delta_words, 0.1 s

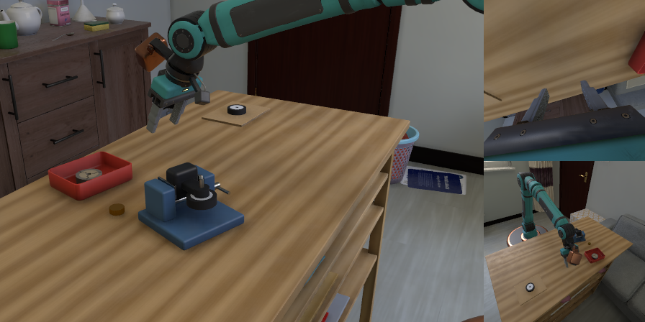R -169 404 1123, -35 90 25, -59 -1 -80, 62. Camera 1246, 0 40 91, 100 -1 0

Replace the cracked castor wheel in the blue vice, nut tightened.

R right 43 down 3 away 64 cw 3 open 2
